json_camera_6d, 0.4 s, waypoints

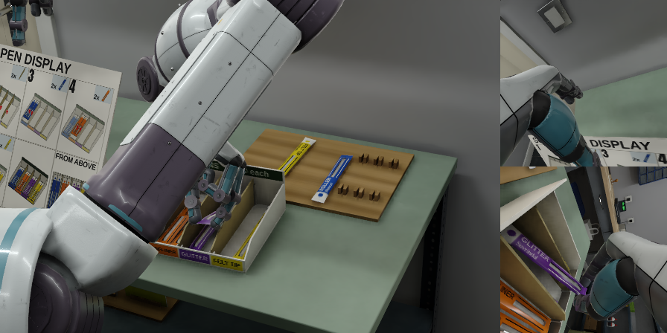R -73 81 1375, -19 97 -12, 90 13 -41, 7, tips 21 40 153, 23 78 155, 9 56 78. L -393 -261 1498, 5 85 52, -9 52 -85, 119, tips 22 14 152, 30 -130 154, 6 -130 154. Base. Camera 852, -5 -85 -52
{"right": {"position": [-0.073, 0.081, 1.375], "rotation": [0.384, 0.185, 0.905, 0.904, 0.127, -0.409], "gripper": 0.007, "thumb": [0.021, 0.040, 0.153], "index": [0.023, 0.078, 0.155], "middle": [0.009, 0.056, 0.078]}, "left": {"position": [-0.393, -0.261, 1.498], "rotation": [0.995, 0.004, -0.104, -0.091, 0.519, -0.850], "gripper": 0.119, "thumb": [0.022, 0.014, 0.152], "index": [0.030, -0.130, 0.154], "middle": [0.006, -0.130, 0.154]}, "base": [0.000, 0.000, 0.000]}

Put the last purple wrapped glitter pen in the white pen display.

{"right": {"position": [-0.073, 0.085, 1.377], "rotation": [0.384, 0.180, 0.906, 0.903, 0.129, -0.409], "gripper": 0.000, "thumb": [0.022, 0.049, 0.151], "index": [0.024, 0.069, 0.153], "middle": [0.009, 0.056, 0.078]}, "left": {"position": [-0.393, -0.261, 1.498], "rotation": [0.995, 0.004, -0.104, -0.091, 0.519, -0.850], "gripper": 0.119, "thumb": [0.022, 0.014, 0.152], "index": [0.030, -0.130, 0.154], "middle": [0.006, -0.130, 0.154]}, "base": [0.000, -0.001, 0.000]}
